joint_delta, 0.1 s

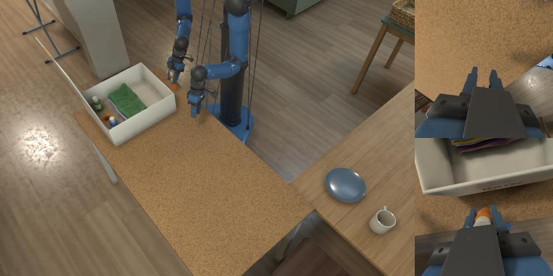R joints -51 -20 127 -18 -92 48, 310 -40 123, 40 0 -92, 0 -100 0, 33. L joints 8 -12 132 -5 -105 -74, 384 275 169, 23 12 -97, -87 -41 -26, 30. Torso joints 737. Base. Camera 990 1158 1408, -36 -47 -81, -78 63 -2

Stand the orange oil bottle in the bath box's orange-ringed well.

R533546551513403440497 L500500500500500500500 B500500500
